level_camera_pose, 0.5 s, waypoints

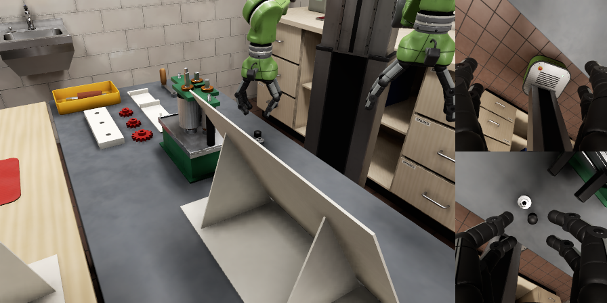R 82 395 875, 0 100 0, -95 0 32, 41, tips 18 -29 147, 18 29 147, -18 28 147, -18 -28 146. L 367 286 642, 0 100 0, -93 0 37, 126, tips 18 74 147, 18 -74 147, -18 -74 147, -18 74 147. Base. Camera 1345, 0 52 85, 100 1 0
R520599469500600500405500532041t500500500i500500500m500500500r500500500 L592571410500600500407500537126t500500500i500500500m500500500r500500500 B500500500

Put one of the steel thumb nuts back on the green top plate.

R523611470500600500400500502042
